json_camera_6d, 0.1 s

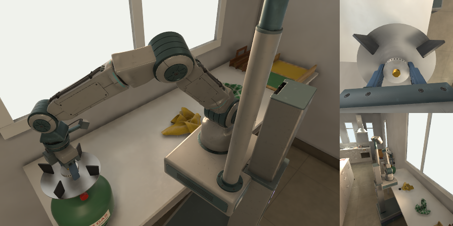R -318 184 732, 1 79 62, 78 39 -50, 53. Base. Camera 1650, -1 -78 -62
{"arm": {"position": [-0.318, 0.184, 0.732], "rotation": [0.631, -0.482, 0.607, 0.775, 0.386, -0.500], "gripper": 0.053}, "base": [0.000, 0.000, 0.000]}

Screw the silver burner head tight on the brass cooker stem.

{"arm": {"position": [-0.318, 0.184, 0.731], "rotation": [0.896, -0.275, 0.348, 0.444, 0.558, -0.701], "gripper": 0.040}, "base": [0.000, 0.000, 0.000]}
